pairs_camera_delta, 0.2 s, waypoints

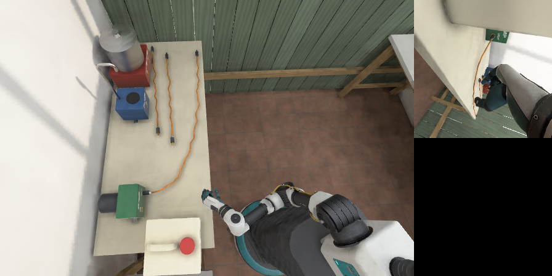R 16 277 1083, -5 -58 82, -100 3 -4, 23, tips 15 20 124, 15 74 126, 6 44 74, -10 40 66, -22 39 59. Base. Camera 2021, 2 -36 -93

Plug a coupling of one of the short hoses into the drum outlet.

position x=-1 y=-1 z=+1 rotation rx=+0.0 ry=+0.1 rz=+0.0 grip=+1 thumb thumb_x=+0 thumb_y=+0 thumb_z=+0 index index_x=+0 index_y=+0 index_z=+0 middle middle_x=+0 middle_y=+0 middle_z=+0 ring ring_x=+0 ring_y=+0 ring_z=+0 little little_x=+0 little_y=+0 little_z=+0 | base forward=-8 left=+43 turn_left=+0.0
